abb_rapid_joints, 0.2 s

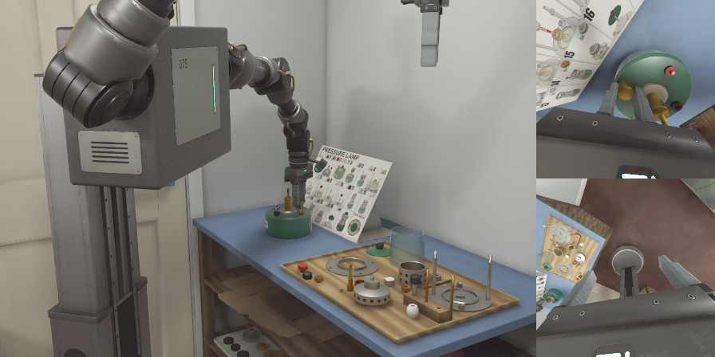R joints 141 -1 -131 70 -74 61 150, 555 -105 607, 0 0 -100, 0 -100 0, 110. L joints 44 86 -125 49 -11 38 -112, 121 849 98, 1 0 -100, -31 -95 0, 27. Torso joints 891. Base. Camera 580 -1041 639, -28 93 -23, 96 28 -2
T_ROB_R: MoveAbsJ [141.0,-1.3,-131.1,69.9,-73.9,61.2,150.4], vmax, fine, tool0;
T_ROB_R: g_MoveTo 110.0;
T_ROB_L: MoveAbsJ [43.7,86.2,-125.0,49.0,-10.6,37.9,-112.2], vmax, fine, tool0;
T_ROB_L: g_MoveTo 26.9;
Set_torso [890.9];
Set_base [0.0,0.0,0.0];

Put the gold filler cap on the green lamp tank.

T_ROB_R: MoveAbsJ [141.0,-1.6,-131.2,69.7,-73.9,61.4,150.4], vmax, fine, tool0;
T_ROB_L: MoveAbsJ [40.9,85.7,-122.3,48.6,-11.0,37.6,-125.0], vmax, fine, tool0;
T_ROB_L: g_MoveTo 24.1;
